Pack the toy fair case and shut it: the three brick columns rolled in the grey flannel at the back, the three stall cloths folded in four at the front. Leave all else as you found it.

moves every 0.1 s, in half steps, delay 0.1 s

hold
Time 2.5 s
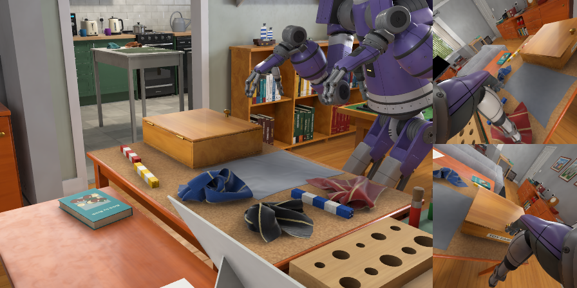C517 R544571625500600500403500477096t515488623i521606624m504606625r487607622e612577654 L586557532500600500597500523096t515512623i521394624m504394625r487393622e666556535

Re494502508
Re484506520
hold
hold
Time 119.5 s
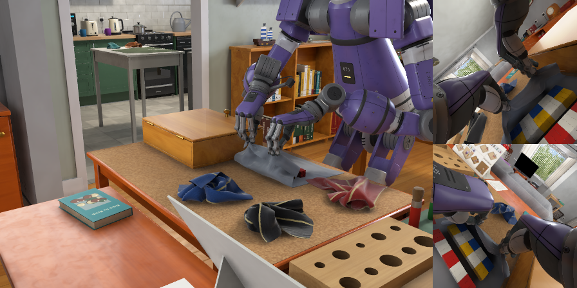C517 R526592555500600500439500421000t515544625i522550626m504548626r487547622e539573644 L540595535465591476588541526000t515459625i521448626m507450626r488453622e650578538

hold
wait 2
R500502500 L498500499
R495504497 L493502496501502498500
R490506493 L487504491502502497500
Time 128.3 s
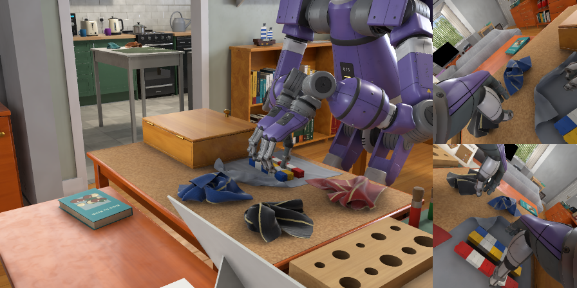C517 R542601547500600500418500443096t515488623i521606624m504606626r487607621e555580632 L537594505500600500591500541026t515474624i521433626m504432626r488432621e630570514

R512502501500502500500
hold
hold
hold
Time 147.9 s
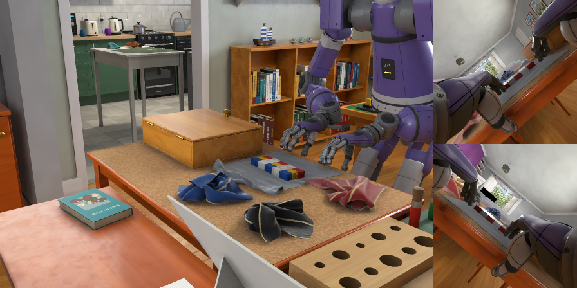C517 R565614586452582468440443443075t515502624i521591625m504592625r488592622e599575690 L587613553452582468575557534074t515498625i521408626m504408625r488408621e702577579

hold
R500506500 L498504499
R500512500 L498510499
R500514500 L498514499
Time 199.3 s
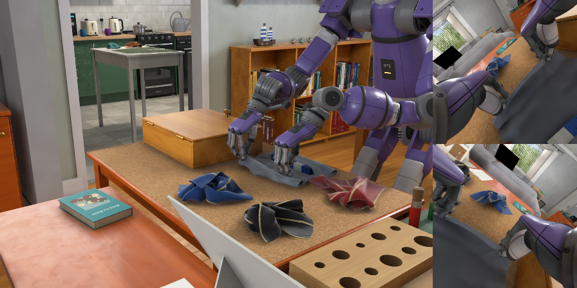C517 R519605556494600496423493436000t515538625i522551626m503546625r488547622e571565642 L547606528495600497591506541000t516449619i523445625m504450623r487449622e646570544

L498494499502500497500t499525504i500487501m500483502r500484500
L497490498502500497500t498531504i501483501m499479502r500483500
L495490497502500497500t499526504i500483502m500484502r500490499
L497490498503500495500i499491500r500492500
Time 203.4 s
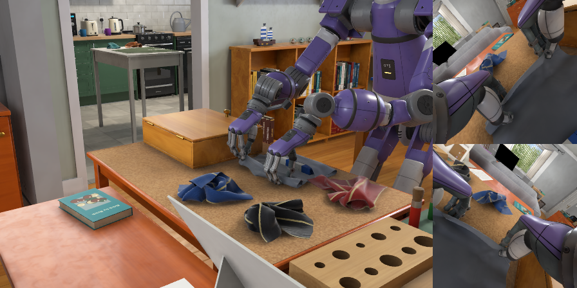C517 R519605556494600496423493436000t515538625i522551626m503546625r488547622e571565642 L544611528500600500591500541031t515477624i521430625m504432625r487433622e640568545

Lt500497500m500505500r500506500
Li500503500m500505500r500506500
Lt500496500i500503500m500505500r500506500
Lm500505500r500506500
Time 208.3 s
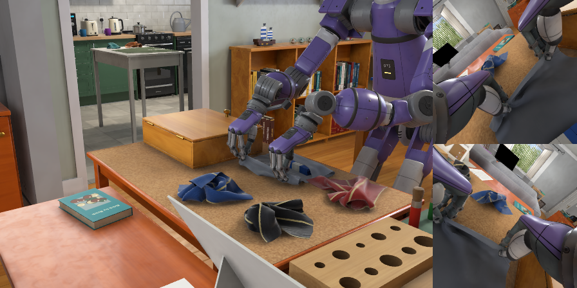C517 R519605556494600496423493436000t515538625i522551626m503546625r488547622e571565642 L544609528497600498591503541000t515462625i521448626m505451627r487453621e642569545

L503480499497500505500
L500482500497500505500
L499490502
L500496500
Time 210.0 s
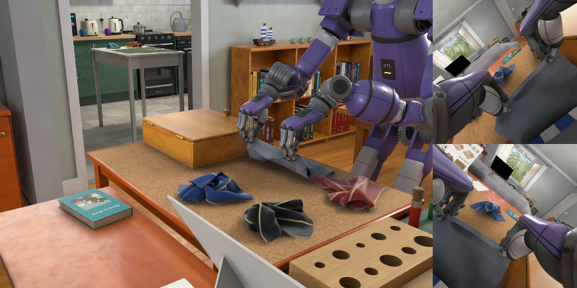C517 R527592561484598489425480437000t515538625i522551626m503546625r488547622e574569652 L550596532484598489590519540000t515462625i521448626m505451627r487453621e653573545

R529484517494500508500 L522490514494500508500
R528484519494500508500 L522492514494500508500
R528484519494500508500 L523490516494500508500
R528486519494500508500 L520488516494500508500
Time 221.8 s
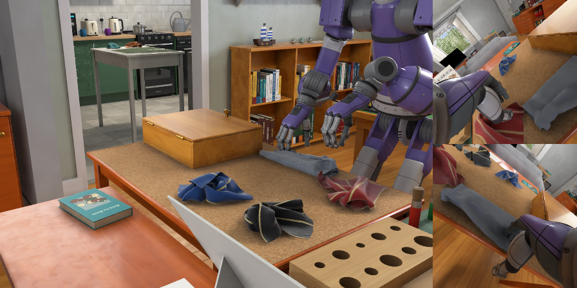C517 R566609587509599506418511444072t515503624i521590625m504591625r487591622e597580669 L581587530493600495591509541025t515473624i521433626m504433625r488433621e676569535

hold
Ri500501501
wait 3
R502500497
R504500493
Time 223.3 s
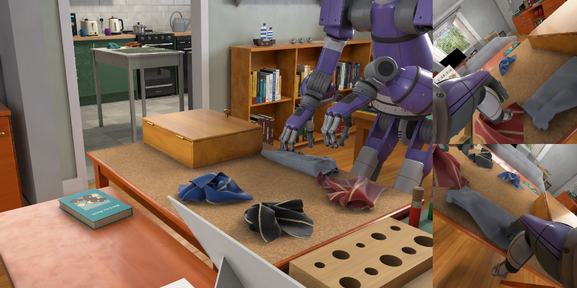C517 R569609584509599506418511445073t515503624i521591625m504591625r487591622e598581665 L581587530493600495591509541025t515473624i521433626m504433625r488433621e676569535

R506500492
R507500493
R506500492
R506500492
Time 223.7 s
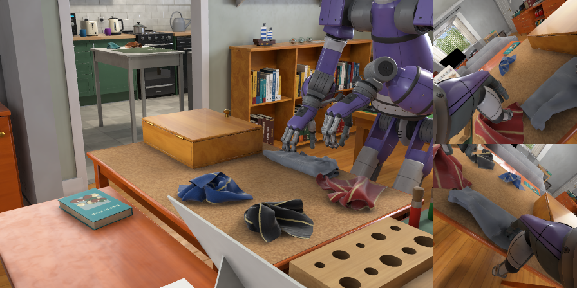C517 R570609582509599506417511445073t515503624i521591625m504591625r487591622e598581664 L581587530493600495591509541025t515473624i521433626m504433625r488433621e676569535

R504500493i500499500
hold
hold
hold
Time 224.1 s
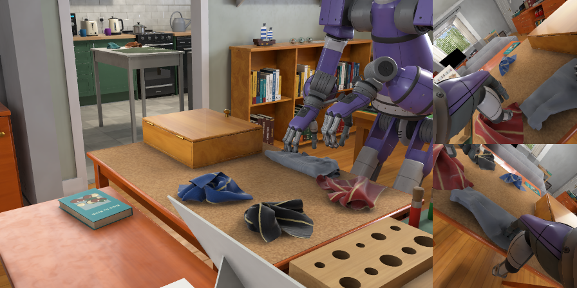C517 R571609581509599506417511445073t515503624i521590625m504591625r487591622e599581663 L581587530493600495591509541025t515473624i521433626m504433625r488433621e676569535

L496502502500506500500t500495500i500506500m500505500r500505500
L494506506501514498500
L490510508499522497500i500506500m500505500
L487512508501528496500t500496500i500505500m500505500r500505500
Rm500499501 L486512510502530497500t500496500i500504500m500505500r500505500
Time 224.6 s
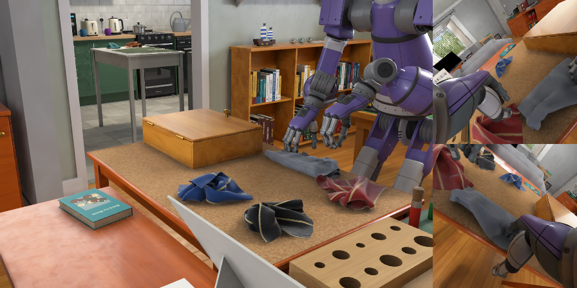C517 R571609581509599506418511445073t515503624i521590625m504591625r487591622e599581663 L579588531494600496595507530015t515468624i521439626m504438625r488438621e675567532

L485514512502530497500t500496500
L485514512501530498500t501494498i500505498m500502499
L486512510499530497500t500499500i500501500m500501500
L486514510501530496500i500499500
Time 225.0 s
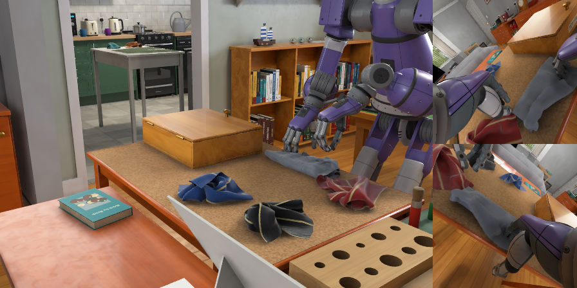C517 R571609581509599506418511445072t515503624i521590625m504590626r487591622e599581663 L576591533495600498600505508004t515463624i521444625m504443625r488442621e673565529

L486514510502530497500
Rm500500499 L485514512502532497500i500499500
L485512512501532498500
Rm500501499 L483512511501530498500
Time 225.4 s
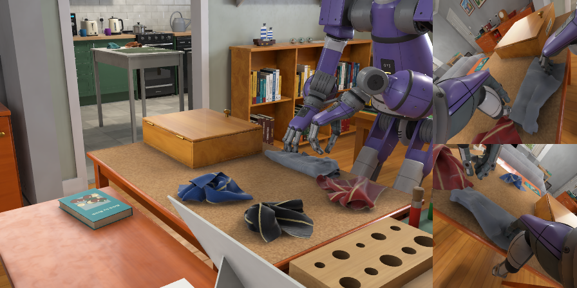C517 R571609581509599506418511445072t515503624i521590625m504590626r487591622e599581663 L573594536498600499599502486007t515464624i521442625m504443625r488442621e669563527

L485514512502530497500
L487514513501530496500
L488516514499532497500
L490520515500532500500
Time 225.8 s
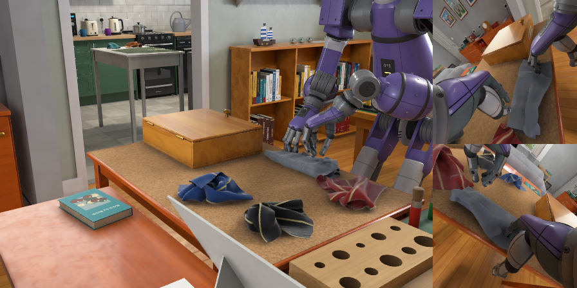C517 R571609581509599506418511445072t515503624i521590625m504591625r487591622e599581663 L570597538500600500594500465007t515464624i521442625m504443625r488442621e664561526

L493522514502530501500
L494520513500526500500
L493520510500522500500
L494518508500516500500
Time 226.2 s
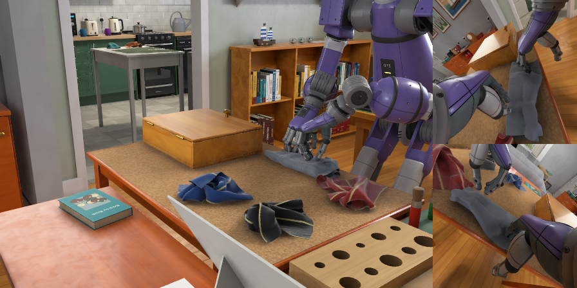C517 R571609581509599506418511445072t515503624i521590625m504591625r487591622e599581663 L569601541500600500584500446007t515464624i521442625m504443625r488442621e660561526

L497516505500510500500
Rm500500501 L499516502
L500514500
L502512501
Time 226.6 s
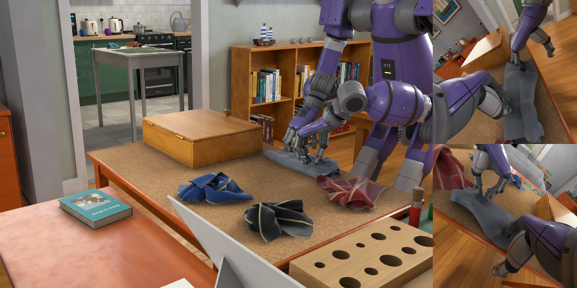C517 R571609581509599506418511445073t515503624i521590625m504591625r487591622e599581663 L568605542500600500581500441007t515464624i521442625m504443625r488442621e659562527

L500508500500500500500
hold
hold
Lt500499500m500499500
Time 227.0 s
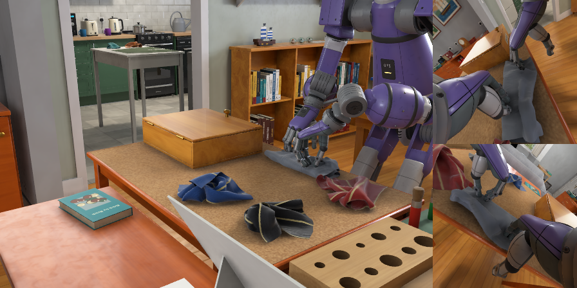C517 R571609581509599506418511445072t515503624i521590625m504591625r487591622e599581663 L568606542500600500581500441006t515464624i521443625m504442625r488442621e659562527

Rm501500499
hold
L500504500
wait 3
Rm500499500
hold
Li500499501
hold
hold
Rm500500501
Li500498500
hold
hold
R502500497
R502500494
R503500492
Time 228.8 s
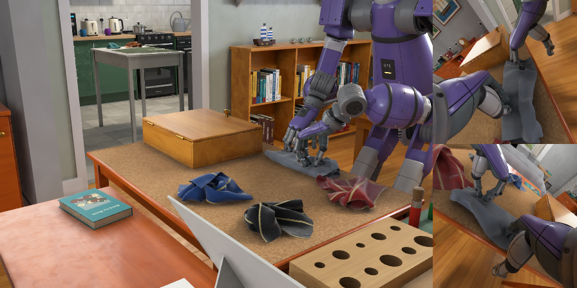C517 R571609581509599506418511445072t515503624i521590625m504591626r487591622e599581663 L568606542500600500581500441006t515464624i521443625m504442625r488442621e659562527

R504500491m500500499
R504500491i500501500
R504500491 Lt500501500i500498501
R504500491m500501500
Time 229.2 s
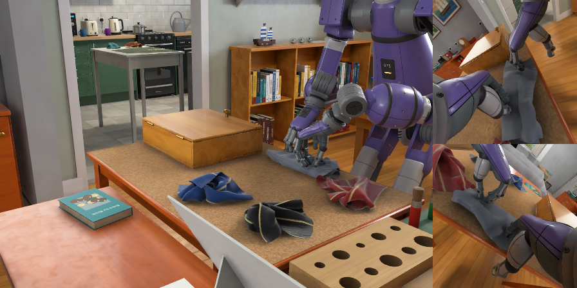C517 R572609579509599506417511445072t515503624i521590625m504590625r487591622e599581661 L568606542500600500581500441006t515464624i521443625m504442625r488442621e659562527

R504498491
R504498491e492498494
R504500491e483496496
R504500493e482496498
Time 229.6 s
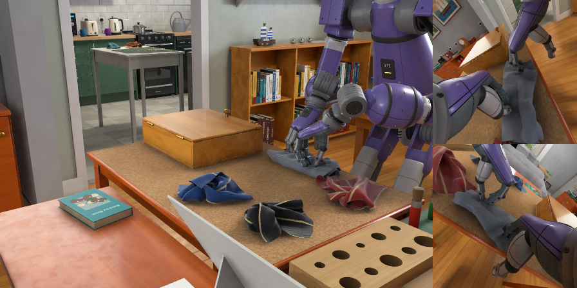C517 R573609577509599506417511445072t515503624i521590625m503591625r487591622e598581660 L568606542500600500581500441007t515464624i521443625m504442625r488442621e659562527

R506500494i501501500m501501500e484496499
R509502494 Lt500499500i500497500
R509502494m502500500
R509500494
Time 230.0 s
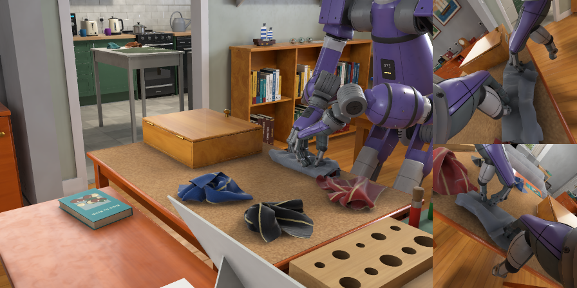C517 R574609576509599506417511445073t515503624i521590625m503591625r487591622e596580659 L568606542500600500581500441007t515464624i521443625m504442625r488442621e659562527

R509500494
Li500498501
Rm502500501
hold
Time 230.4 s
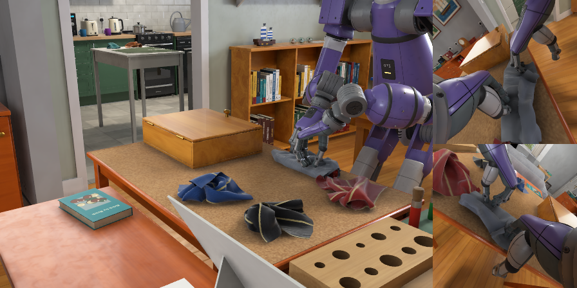C517 R575609576509599506417511445073t515503624i521591625m504591625r487591622e597580659 L568606542500600500581500441006t515464624i521442625m504442625r488442621e659562527

Li501498501
Rt500503500i500497500m501497500r500498500 Lt501500501
R500500500t500509500i500491500m500492499r500492500 Li501498501
R499498502t500513500i500488500m500488499r500489500
R498496503t500512500i500488500m500488500r500489500 L502506501t501500500
R497492505t500511500i500488500m500488500r500488500
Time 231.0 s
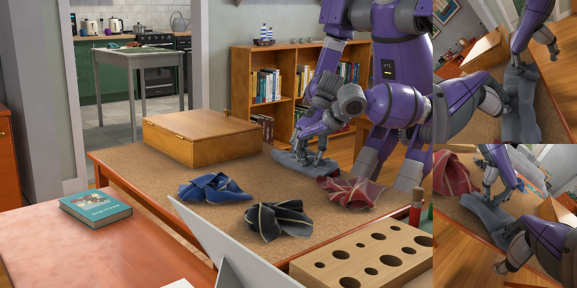C517 R575608576509599506417511445054t515513624i521581625m504582625r487582622e597580659 L568606542500600500581500441006t515463625i522442626m504442625r488442621e659562527

R496488507t500509500i500495500m500490500r500493500 Li500499500
R494484506t500502500i500495500m500495500r500494500
R493480503t500502500i500497500m500497500r500496500
R493478500i500498500m500499500r500495500 Lt501501499
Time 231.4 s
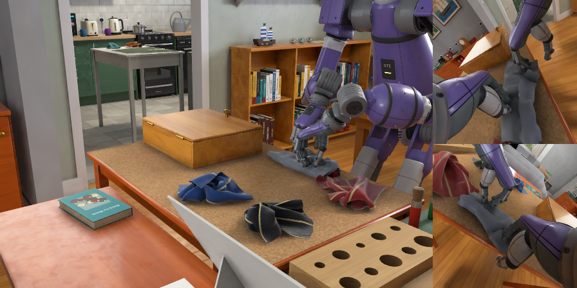C517 R574606577509599506418511445036t515521624i521573625m504571625r487573622e596580659 L568606542500600500581500441006t515463625i521442625m504442625r488442621e659562527

R494476498500498500500t501512498i499494499m500496499r500494500 Li499499500
R494478498500494500500t500501500i500499500m500500501r500499500 Li499499501
R493482496499490502500t501510498i500494499m500497499r500502500
R492488494499486502500t500496501i500502501m500501501 Li500499500r500501500
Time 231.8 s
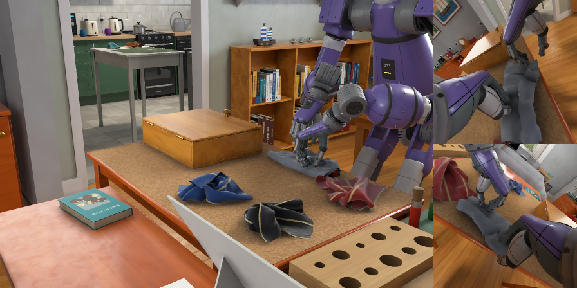C517 R573601577509599506419511442027t515526624i521568625m504569625r487568622e593579658 L568606542500600500581500441007t515464624i521443625m504442625r488442621e659562527

R494494491496480502500m500501500 Lt500495499i500502499m500502500r500505500
R492496490496474502500 Lt500491497i500505498m500503499
R495498489496472502500i500501500 Lt501489497i500506498m500503499r500504500
R495498489496472502500 Lr500502500
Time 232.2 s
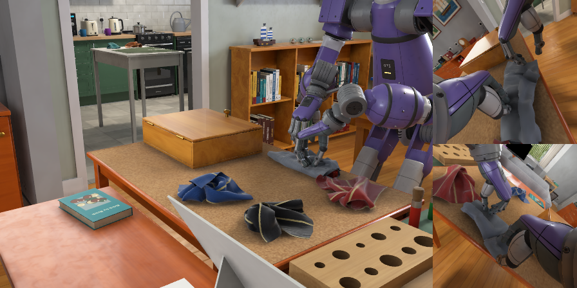C517 R572599575506600505429508430031t515524624i521570626m504570625r487571622e590578660 L568606542500600500581500441000t516459622i521446624m504444625r488446621e659562528

R495498489495474504500 Lt500497499i500502499
R494498491495474504500 Lt500500501i500501500r500501500
R494498491496472502500 Lt500502501i500500501
R494496491496472502500 Lt500503501
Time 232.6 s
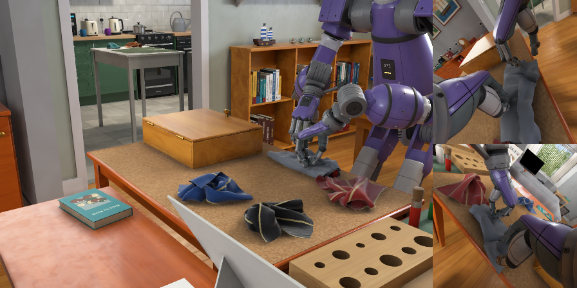C517 R571599573503600503443504418031t515524624i521570626m504570625r487571622e586576662 L568606542500600500581500441000t515457622i521446624m504445624r488448622e659562528

R493496488496474502500 Lm500500501r500501500
R495498489496474502500e473486508 Lt500502501i500499500
R496498492498480503500 Lt501502501r500501500
R496500495498486503500 Lr500501500
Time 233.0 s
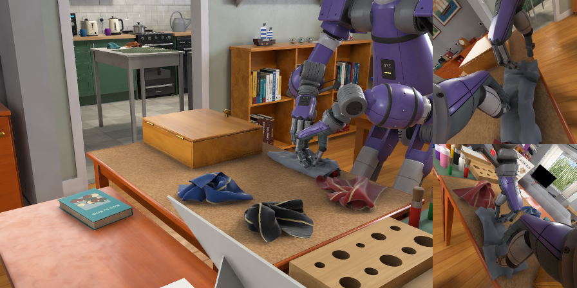C517 R569598571501600501460501408031t515524624i521570626m504570625r487571622e581574664 L568606542500600500581500441000t515460623i521447625m504446625r488449622e659562528

R498500496497492501500
hold
hold
R504500498500490500500 Lt500502501
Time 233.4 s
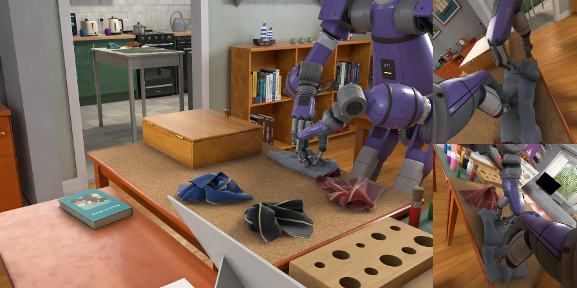C517 R569598570500600500465500406031t515524624i521570626m504570625r487571622e580573664 L568606542500600500581500441000t515460623i521446624m504446625r488450622e659562528

R511502495502482501500
R514502493502478501500
R514502493501478498500 Lr500501500
R512504493501478498500
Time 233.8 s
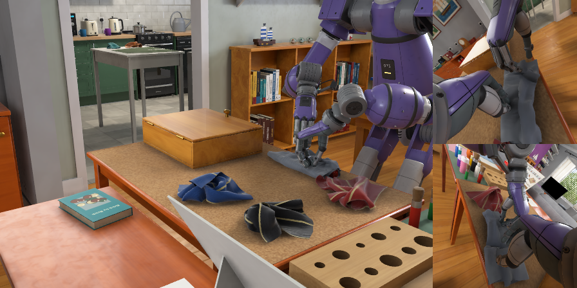C517 R571599569500600500476500403031t515524624i521570626m504570625r487571622e578572664 L568606542500600500581500441000t515460624i521446624m504446625r488450622e659562528

R509506494500484500500
R506510494500490500500
R504514498
R503516499
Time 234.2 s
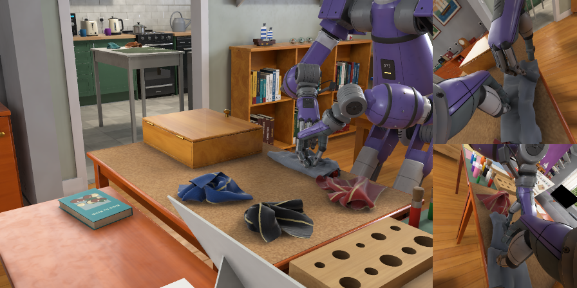C517 R573600568500600501486501401031t515524624i521570626m504570625r487571622e577572663 L568606542500600500581500441000t515460624i521446624m504446625r488451622e659562528

R503516499
R502516497
R502516497
R501510498
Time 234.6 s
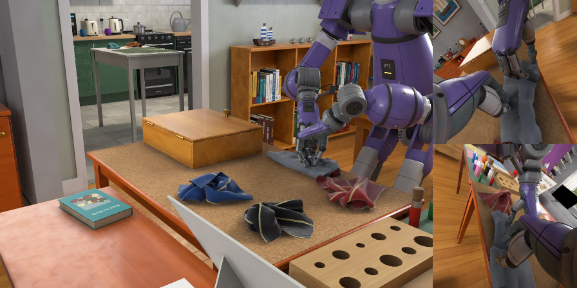C517 R573603568500600501486501401031t515524624i521570626m504570625r487571622e578572664 L568606542500600500581500441000t515460624i521446624m504446625r488451622e659562528

R500504500
hold
hold
Rt500503500i500496500m500497500r500496500
Rt500506500i500494500m500495500r500494500
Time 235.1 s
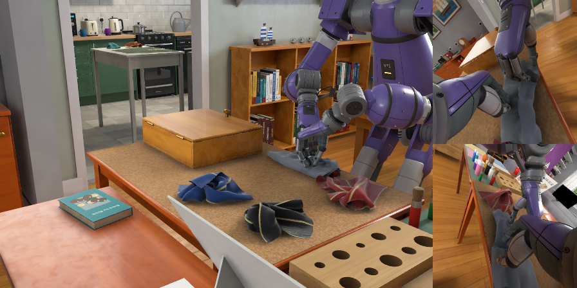C517 R573604568500600501486501401030t515524624i521569626m504570625r487570622e578572664 L568606542500600500581500441000t515460624i521446624m504446625r488451622e659562528

Ri500494500m500495500r500494500
Rt500505500i500494500m500495500r500494499
Rt500504500i500494500m500495500r500494499
Rt500504500i500494500m500495500r500494500
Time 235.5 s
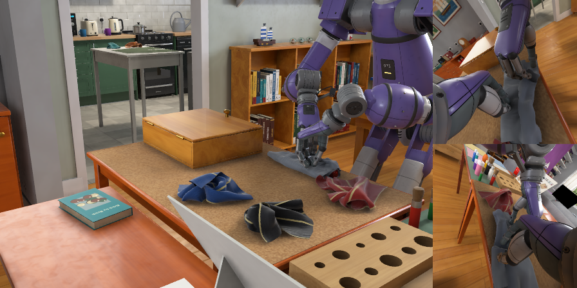C517 R573604568500600501486501401017t515530625i521561626m504563625r487562621e578572664 L568606542500600500581500441000t515460624i521446624m504446625r488451622e659562528

Rt500505500i500494500m500495500r500495500
Rt500505500i500494500m500495500r500495500
Rt499505500i500493500m500495500r500495500
Rt499505500i500493499m500495500r500495500
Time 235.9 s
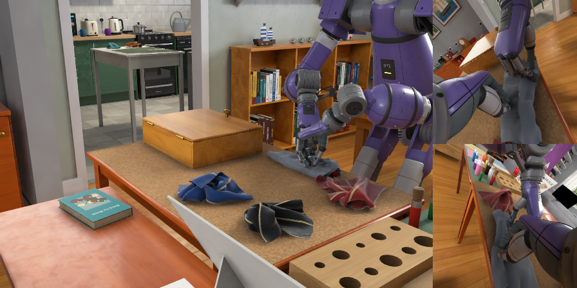C517 R573604568500600501486501401005t515536625i521554626m504557626r487556622e578572664 L568606542500600500581500441000t515460624i521446624m504446625r488451622e659562528

Rt500505500i500493498m500495500r500495500
Rt500505500m500495500r500495500
Rt501507500i500496499m500494500r500495500
Rt501508499m500494499r500496500
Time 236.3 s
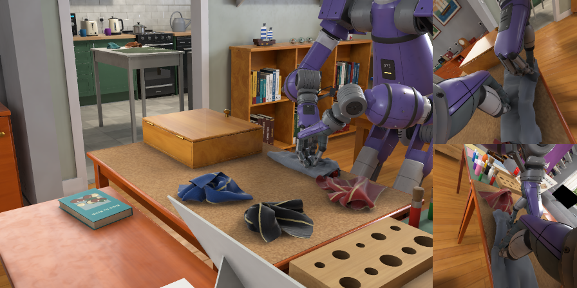C517 R573604568500600501486501401000t514539625i521549625m504551626r487550622e578572664 L568606542500600500581500441000t515460624i521446624m504446625r488451622e659562528

Rt501508499m500495499
Rt501511496i499495498m500496498
Rt502520493i498490496m501494497
Rt503528489i498485493m501490495
hold
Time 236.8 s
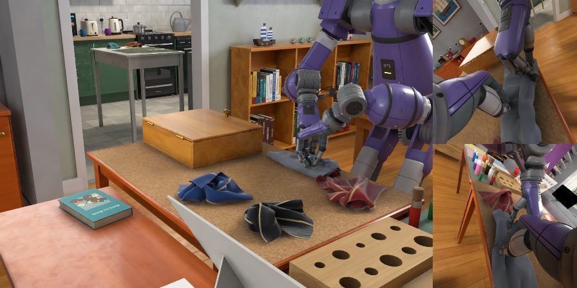C517 R573604568500600501486501401000t514542625i520550625m504550626r487547622e578572664 L568606542500600500581500441000t515460624i521446624m504446625r488451622e659562528

hold
hold
hold
hold
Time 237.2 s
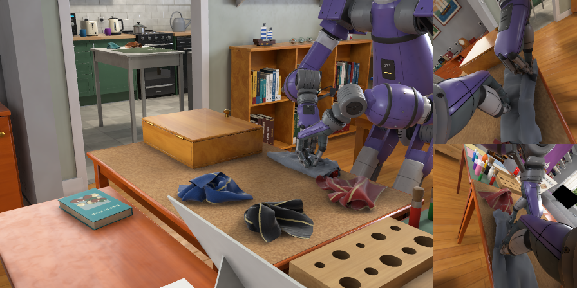C517 R573604568500600501486501401000t513544625i519551626m503548626r487547622e578572664 L568606542500600500581500441000t515460624i521446624m504446625r488451622e659562528

hold
R500500500
hold
hold
R503498502497504501500
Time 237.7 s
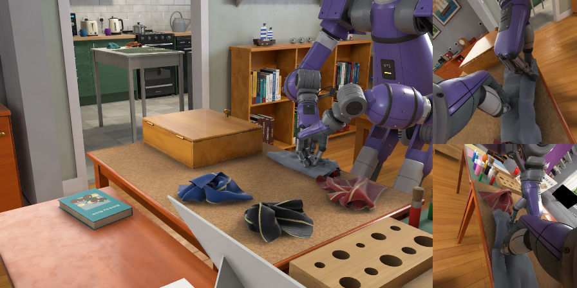C517 R573604568500600501486501401000t513545625i519552626m503546625r487547622e578572664 L568606542500600500581500441000t515460624i521446624m504446625r488451622e659562528

R506498506495508504500
R509496508494512506500
R512496511494516508500
R514494512493518510500
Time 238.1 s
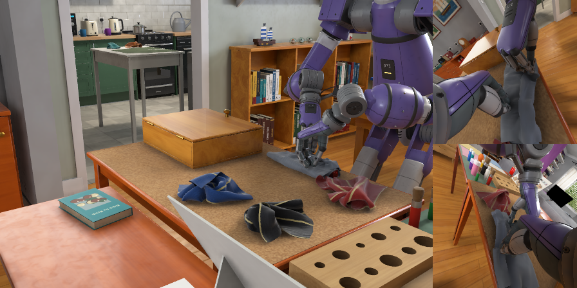C517 R575603569496600497478496402000t513545625i519552626m503546625r487547622e582574667 L568606542500600500581500441000t515460624i521446624m504446625r488451622e659562528

R516496513492518509500
R514496512493518507500
R514498512493518507500t502499500i502498499m501504500r500504500
R514502512493518507500t502498500
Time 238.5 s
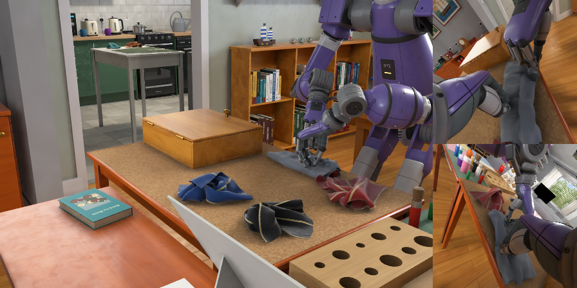C517 R577603571490599493467490406000t514545625i519552626m504547625r487548622e589577670 L568606542500600500581500441000t515460624i521446624m504446625r488451622e659562528

R516504513493518507500r500503500
R514506512491518506500t500501498m500502500
R514506512491518506500t500503498i500497499m500501500
R514508512491518506500t500504498i500497499m499500500
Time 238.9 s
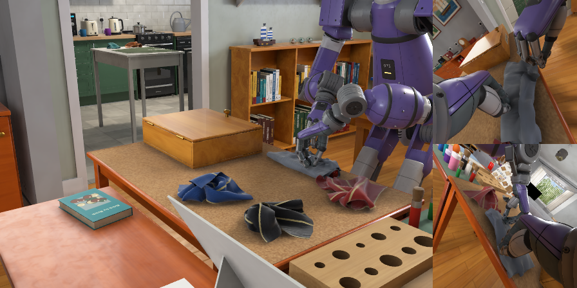C517 R580604574484598488455482412000t514542624i521552626m504550625r487551622e598579674 L568606542500600500581500441000t515460624i521446624m504446625r488451622e659562528

R512508511493516507500t501505499m500499500
R511508509494514506500
R507504507495510504500
Rt501504498
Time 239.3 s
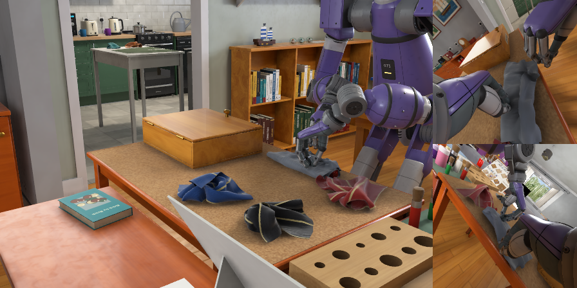C517 R582605576479597485447476418000t515543624i522552626m504550625r487551622e605581677 L568606542500600500581500441000t515460624i521446624m504446625r488451622e659562528

R500500500499502502500t500503498
hold
Rt500504499
hold
R496496502502504497500t500499499i500502500m500504500r500504500
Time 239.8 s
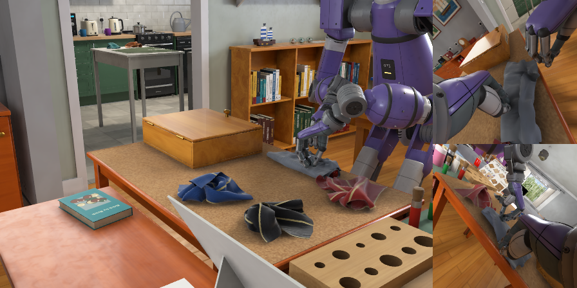C517 R582605576478596485447475419000t514543624i522552626m504549625r487551622e606581677 L568606542500600500581500441000t515460624i521446624m504446625r488451622e659562528

R492490502504506493500t500491500i500510501m500510501r500509500
R484482502505510489500t500485500i500512500m500515501r500513500
R479478503506514487500t500486501i500513500m500513501r500512500
R476476503507516486500m500508500
